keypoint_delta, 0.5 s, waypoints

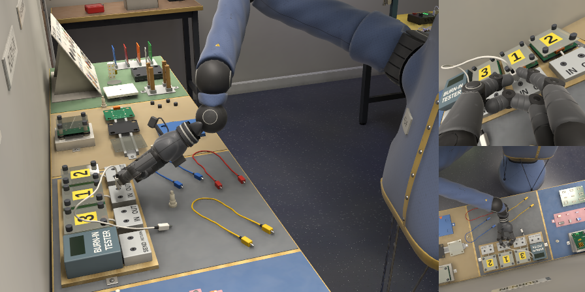R -258 635 1177, -83 52 -17, 6 39 92, 0, tips 0 -8 171, 15 17 179, -15 -25 119. Base. Camera 720, -2 42 91, 100 4 0

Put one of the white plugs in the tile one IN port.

R501521502500498495500502503t500508496i500480492m500500499 B500500500
